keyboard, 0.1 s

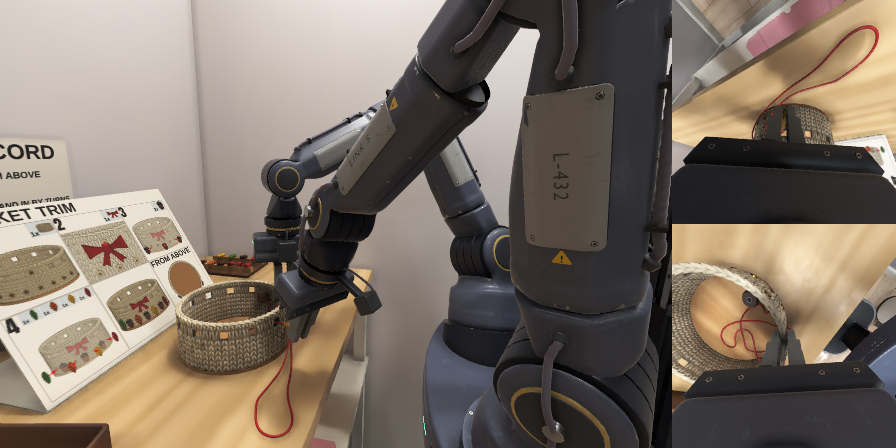R -97 261 610, 0 100 0, 95 0 30, 10. L -57 274 490, -29 90 31, -74 0 -68, 7. Base. Camera 347, 0 20 98, 100 -1 0

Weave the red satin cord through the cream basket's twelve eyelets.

R> x10 L> d2 r3 s10 k2 e2 l1 x7
